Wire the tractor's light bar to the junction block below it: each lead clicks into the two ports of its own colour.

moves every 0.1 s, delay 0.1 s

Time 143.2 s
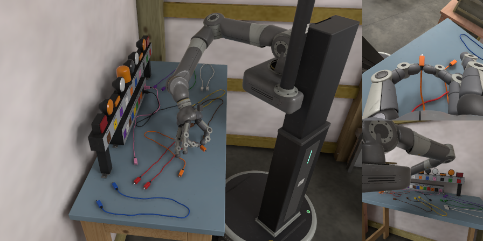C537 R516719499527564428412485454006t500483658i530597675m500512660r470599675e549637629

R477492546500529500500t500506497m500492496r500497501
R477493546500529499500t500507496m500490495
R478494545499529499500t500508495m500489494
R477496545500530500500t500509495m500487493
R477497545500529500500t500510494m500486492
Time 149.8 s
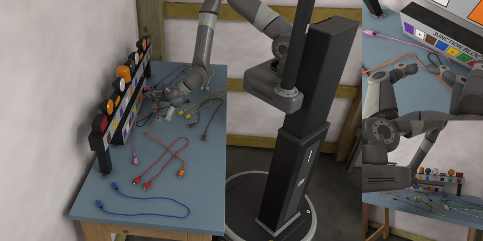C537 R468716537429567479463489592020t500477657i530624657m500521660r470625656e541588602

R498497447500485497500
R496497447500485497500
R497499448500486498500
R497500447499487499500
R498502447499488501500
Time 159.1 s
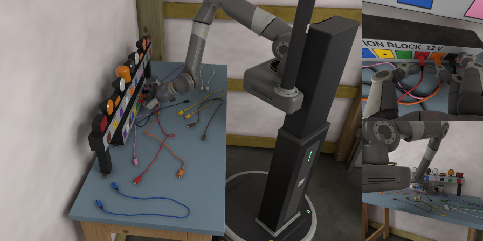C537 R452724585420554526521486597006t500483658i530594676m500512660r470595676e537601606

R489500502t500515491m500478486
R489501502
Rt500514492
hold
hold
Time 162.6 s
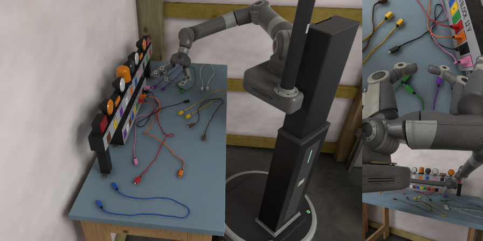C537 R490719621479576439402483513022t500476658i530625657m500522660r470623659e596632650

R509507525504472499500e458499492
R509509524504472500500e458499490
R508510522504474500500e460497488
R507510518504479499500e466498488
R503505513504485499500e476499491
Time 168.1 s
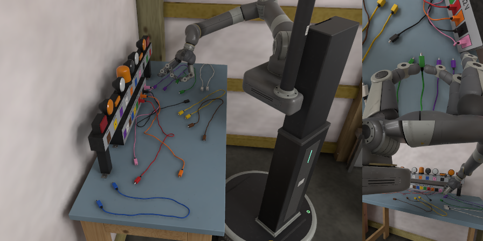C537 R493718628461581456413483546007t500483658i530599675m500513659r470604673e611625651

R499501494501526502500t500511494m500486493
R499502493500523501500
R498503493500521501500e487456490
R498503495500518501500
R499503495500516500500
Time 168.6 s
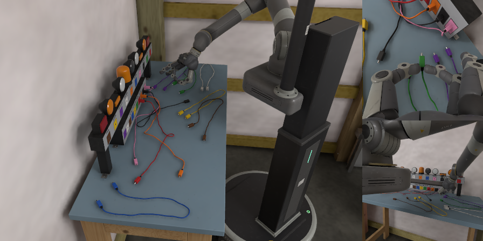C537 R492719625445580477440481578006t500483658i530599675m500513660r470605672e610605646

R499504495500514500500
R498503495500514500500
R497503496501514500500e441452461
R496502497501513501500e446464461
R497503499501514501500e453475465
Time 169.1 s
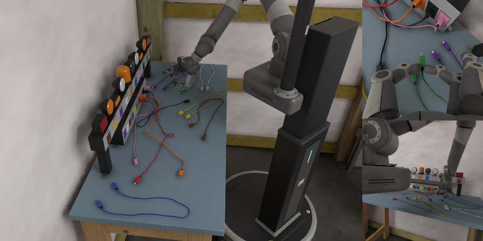C537 R491721623440580493463481591006t500483658i530599675m500513660r470605672e584582629

R497504498501514500500
R497506497501515499500
R495508495501518500500
R494510494501520500500
R494514494502521500500
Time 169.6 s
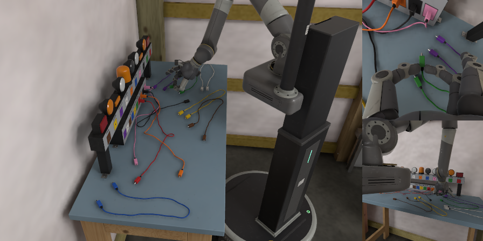C537 R489725622440579513495480598006t500483658i530599675m500513660r470605672e562576612

R495518495503522500500
R498519496502518499500
R499516497502511499500
R500509498502505500500
R501504499t500509495m500489495r500503498
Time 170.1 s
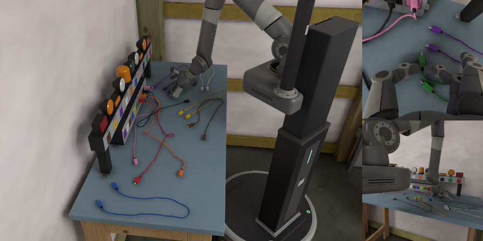C537 R487732621446578531521477595006t500483658i530599675m500513660r470605672e546582601

Rt500506496i500499500m500493497
R500501499t500505497m500494498
hold
Rt500502499i500501500m500497499r500501499
Rt500499500m500500499r500501500
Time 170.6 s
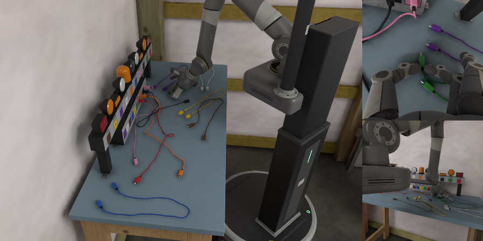C537 R487733621446578531521477595007t500484658i530599675m500514661r470604673e546582601

Rt500498500m500501499
Rt500496500m500502499r500502499
Rt500495501m500504500
Rt500492501i500509494m500506500r500508495
Ri500513492r500510493
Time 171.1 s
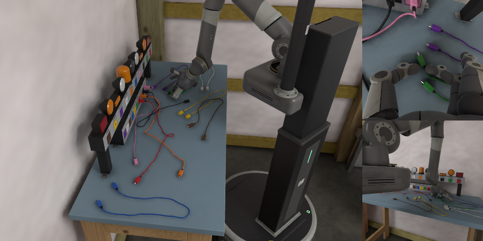C537 R487732621446578531521477595014t500481658i530600674m500518660r470606672e546582601

Rt500493501i500514491r500513491
Rt500495500i500515490m500501500r500508494
Rt500495501i500512491r500507494
R500500499i500510491r500505496
R501498499r500505496
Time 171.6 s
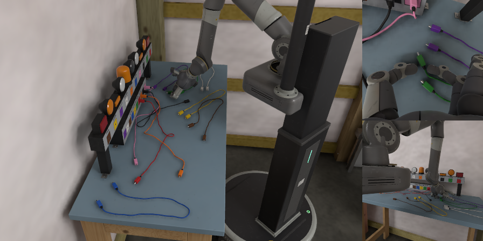C537 R487732621446578531521477595022t500475657i530622660m500521660r470618663e546582601

R503493499500499504500t500498501i500503497r500505496
R505489500499497508500t500502500i500505496r500505496
R509488501499495511500t500503500i500505496r500504496
R510488500499494513500i500505496
R508490499498495512500t500502500i500501499r500503497
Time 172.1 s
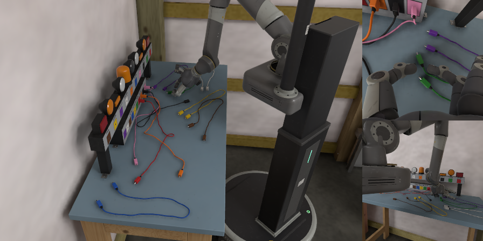C537 R491727621433570526518481596021t500476658i530624658m500521660r470622660e555582612

R506493500498496510500r500505496
R504496500499498506500
Rr500503497
hold
hold
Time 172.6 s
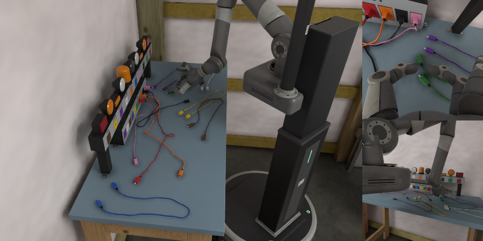C537 R492724620426564523517484597021t500477658i530624657m500521660r470625657e560584618

R495498499501500498500
R488494498501500495500
R478489499500500490500
R471485501499499488500
R472484505498494489500
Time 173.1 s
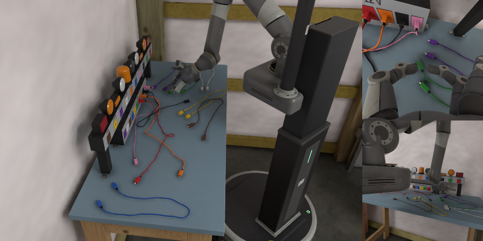C537 R483720620435572523514482597021t500477658i530624657m500521660r470625657e557576607

R480487511496489491500
R496495514496487497500e528503529
R510503512496486504500e535515543
R517509507497487508500e537523547
R523514501499489512500e536529545
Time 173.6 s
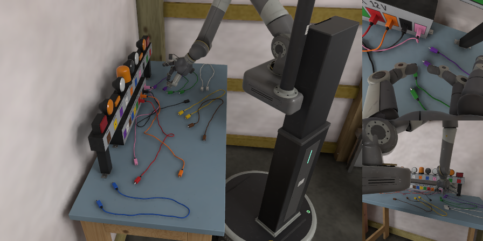C537 R482719625433574503490487599021t500477658i530624657m500521660r470625657e570578621

R525516496499491513500e531531539
R520513494500494510500
R512508494501497507500
R505504496
hold
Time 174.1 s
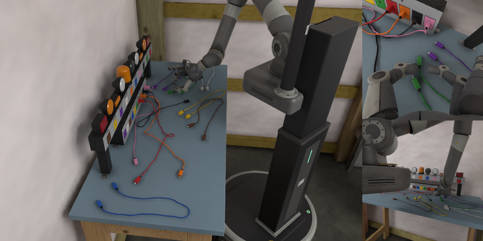C537 R490725623423563497483484597021t500477658i530624657m500521660r470625657e579589633

hold
hold
R497505500
R494510500
R492514499499499500500
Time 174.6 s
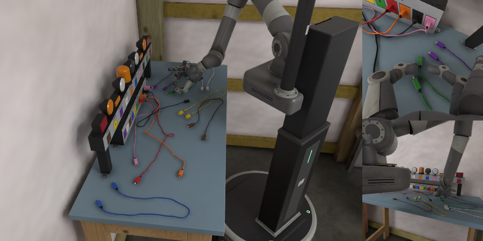C537 R489727623423563497483484597021t500477658i530624657m500521660r470625657e578591633

R491516499
R494513499
R497508500
hold
hold
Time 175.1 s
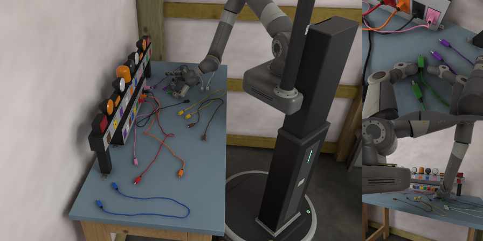C537 R486732623423563496482485597020t500477658i530624657m500521660r470625657e575597635

R500501500
hold
Rt500501500
R500500500
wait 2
Rt500505500m500495500
hold
Rm500495500
Rt500504500m500495500
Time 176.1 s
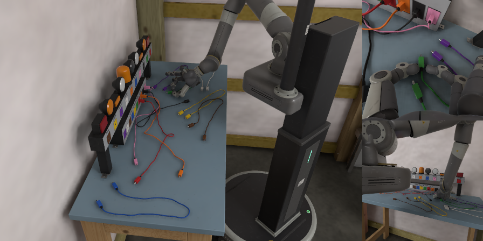C537 R486733622423563496482485597011t500481658i530624657m500516660r470625657e575597635

Rt500503500m500495500
Rt500503500m500495500
Rt500499500m500499500
Rt500503498i500498502m500494497r500497503
R500498500t500504497i500495504m500493496r500493506
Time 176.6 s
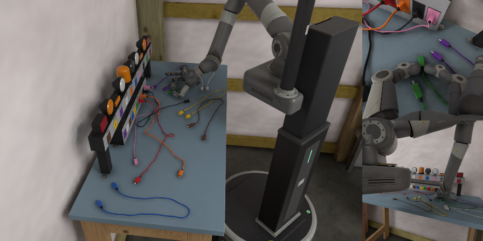C537 R486733623423563496482485597006t500483658i530624657m500513660r470625657e575597635

R500494500500501500500i500494505
R500488500500503500500t500505497i500495504m500492496r500493505
R500482500500506500500i500493505m500491495r500493505
R500481500500507500500t500506497i500492506m500490495r500492506
R500485499500506500500i500492506r500493505
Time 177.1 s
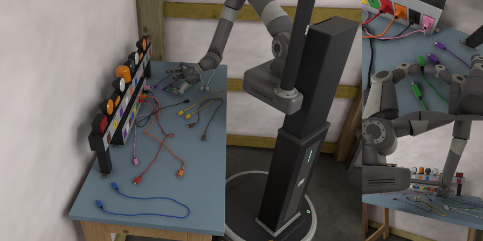C537 R486725623423563502490485598006t500483658i530615665m500513660r470614665e575590632

R500491500500504500500t500507496i500492505m500489494r500492505
R500496501500502500500
Rt500508495i500495503m500487493r500494504
R500500500t500509495i500494503r500494503
Ri500494503m500486492r500494503
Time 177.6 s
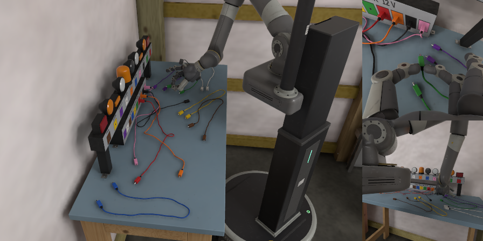C537 R486723623423563505494485599006t500483658i530606671m500512660r470604672e575587630

R499499497t500510494i500494503m500485491r500495503
R498497491500501500500i500495503m500484491r500496502
R496495482500503500500i500495503r500496502
R493492472500504500500i500495502r500496502e479490481
R489490463500505500500e473488475
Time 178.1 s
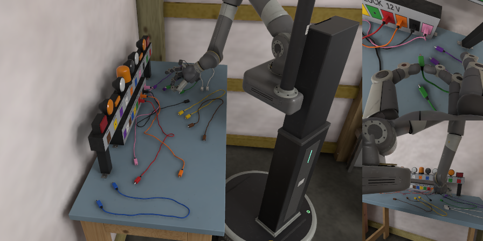C537 R485721615423563507497485599006t500483659i530597675m500512661r470598675e570585625

R487490455500506500500e470490472
R485491451500506500500t500511494i500499501r500498501e467492469
R483493450500506500500e466496467
R480497452500507500500e465501467
R476501454499507500500e464508467
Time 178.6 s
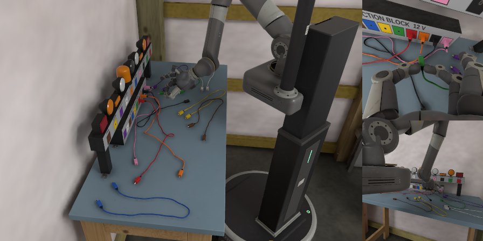C537 R476717589424563516509486599006t500483659i530595676m500513661r470595676e552582608

R472506460499508500500
R469510467500509500500
R469512477500508500500
R473511486499508501500
R480508494499507501500
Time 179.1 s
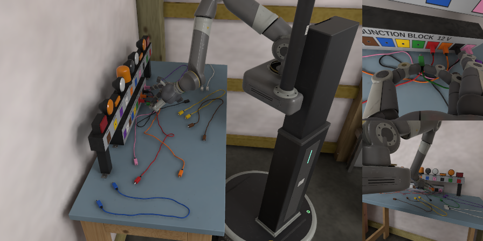C537 R460722573427563527524487596006t500483659i530595677m500513661r470595676e535590593

R488506499500505500500
R494503501
hold
hold
hold
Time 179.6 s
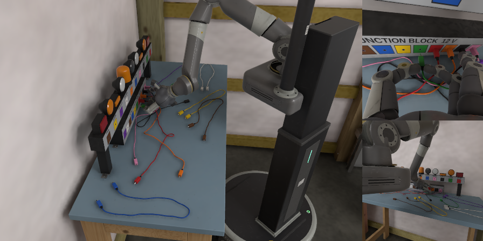C537 R456723573428563530529487595006t500483659i530595677m500513661r470595676e533593591

hold
R498500500
R495500501
R493500502501499501500
R492499502502498501500
R493499502502497503500
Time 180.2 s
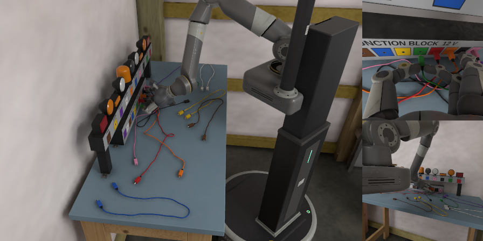C537 R453723574428562530528486595006t500483659i530595677m500513661r470595676e532594590

R494500501502496506500
R496501501502496508500
R497500500502497508500
R497499500502498505500
hold
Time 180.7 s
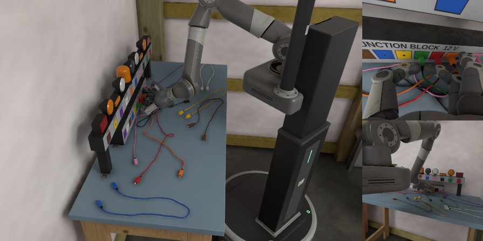C537 R452724574420553528524487596005t500484659i530595677m500513661r470595676e531599594

hold
R496500501t500512492m500481488
R494500501500499500500t500514491m500478486
R491500501500498500500m500477485
R489501502t500515491
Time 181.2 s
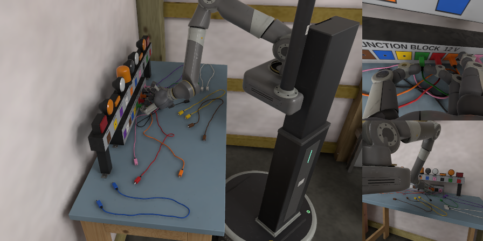C537 R450724574419553527523487596005t500484659i530595677m500513661r470597676e531600594

R489501502501498500500
R489501501
R489501501
hold
hold
R494500500t500512493i500503498m500479488r500501499
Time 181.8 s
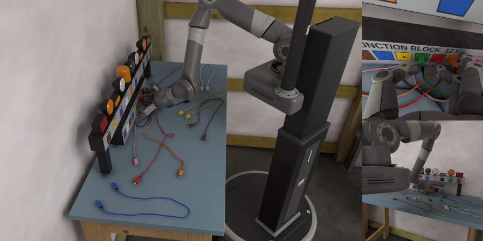C537 R450724574419553526522486597006t500484658i530595677m500514660r470597676e531600594

R499499499t500504497i500514492m500490494r500512493
R500499499t500495500i500524486m500503499r500521487
R500499500500500500500t500492501i500521487m500508500r500522486
R503496500t500491501i500516489m500510500r500523483
R508492499500499500500t500494500i500510492m500508501
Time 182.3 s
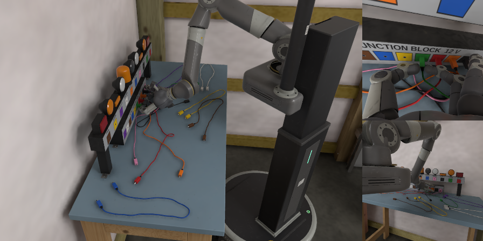C537 R450723574419552526522486597017t500479658i530618663m500519660r470619661e531599594

R515487498500496499500m500503500r500506495
R520483498500493497500t500500499
R524484500500487494500m500499500
R528489502500481492500r500499501
R531496504500477491500
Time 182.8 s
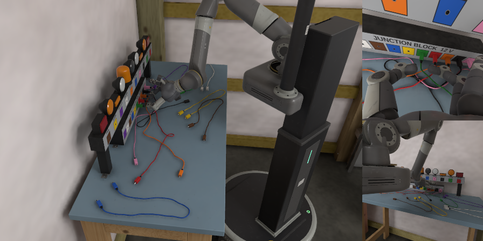C537 R462716573420559510501485599022t500476657i530624658m500522660r470625656e542585599

R532501505500475491500e537484531
R532504505501475492500e539494538
R530504505502476494500e538500537
R528504505501478496500e536504535
R524504504500480498500
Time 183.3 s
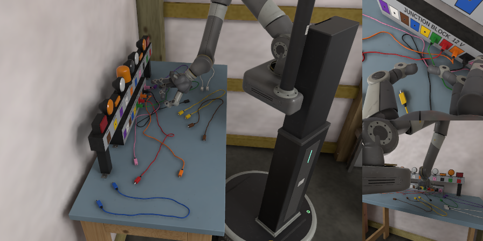C537 R479717575430568478457484589021t500477657i530623658m500521660r470625657e561581616

R522504504500481499500
R520504503500483499500
R515503503500487500500
R511504502499490500500
R509504501498491500500e541539536
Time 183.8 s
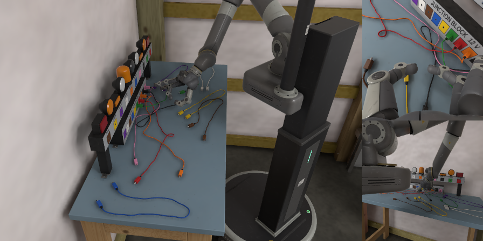C537 R489719576440569460433484573021t500477657i530623658m500521660r470625657e579591634

R509504501498491501500e550553539
R509503503499492501500e556563536
R509503504500492501500e558571530
R511503503499489501500e554572521
R512505504498488502500
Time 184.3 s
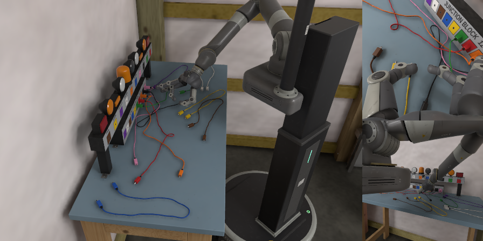C537 R494721577446568450422484561021t500477657i530623658m500521660r470625657e607623650

R512507501497486502500
R512507501497486501500e521548499
R511507501498488501500e510531498
R509506501498491501500e505515499
R505503500499494500500e501506500
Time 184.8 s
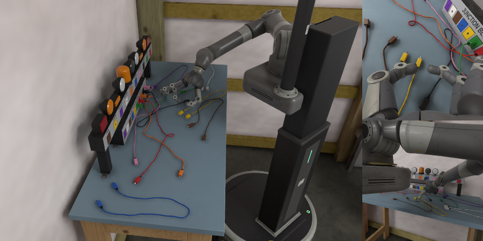C537 R501724578458563435411484543021t500477657i530623658m500521660r470625657e618645651

hold
hold
hold
R499504497500501500500
R498510494
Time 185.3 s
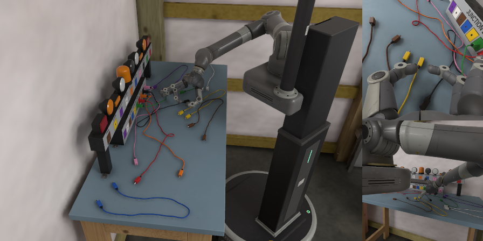C537 R501725578459563435410484541021t500477657i530623658m500521660r470625657e617646651

R497514492500501500500
R496516492500501500500
R498514495
R499508498
R500504499
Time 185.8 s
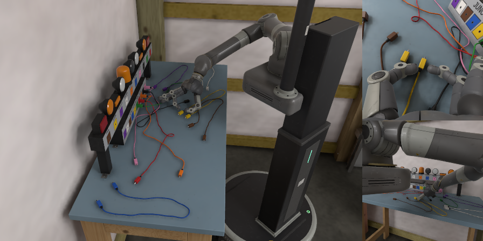C537 R499732574458563435411484542021t500477657i530623658m500521660r470625657e614649650

hold
Rt500500501
hold
Rt500504500m500496500
Rt500505500m500495500
hold
Rt500504500m500495500
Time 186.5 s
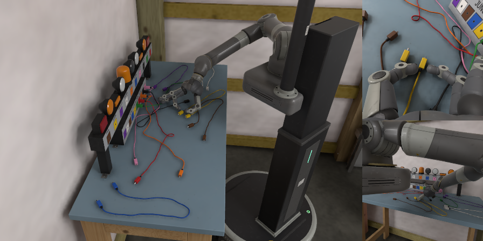C537 R500732574458563435411485542015t500479658i530623658m500518660r470625657e613649651

Rt500503500m500495500
Rt500503500
Rt500504500m500495500
Rt500502498i500501499m500496498r500499501
Rt500505497i500498502m500490495r500495504
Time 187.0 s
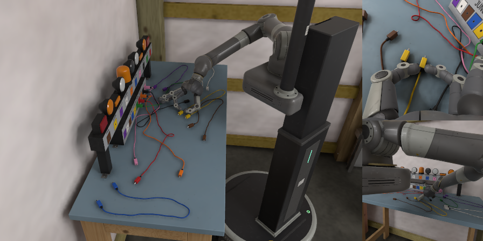C537 R499732574458563435411484542008t500482659i530623658m500514661r470625657e613649650

Rt500509495i500494505m500484491r500493506
Rt500510494i500491508m500484490r500493506
Ri500490508m500484491r500492506
R500500499i500492506r500492506
R500497499499501499500i500494504
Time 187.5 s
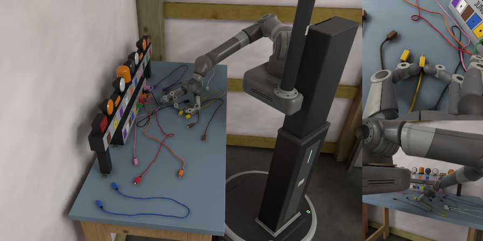C537 R499732574458563435411484542006t500483658i530613666m500513660r470620661e614649651

R501492499499502499500r500492506
R501485500500504500500r500492506
R500480500500507500500i500496502r500492505
R500483500500507499500i500495503r500492505e507484501
R500488500499505500500i500495503r500492505e504488500
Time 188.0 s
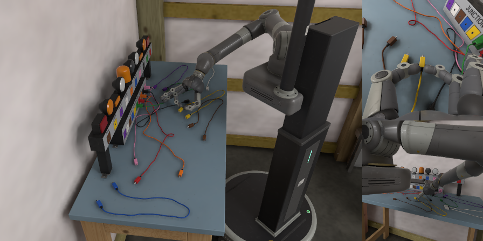C537 R499725574453564439415484550006t500483658i530606671m500513660r470610668e616641651

R500493500499503500500i500495503r500492505e501491500
R500498500500501500500r500492505e501498500
Rr500492504
hold
R499499500
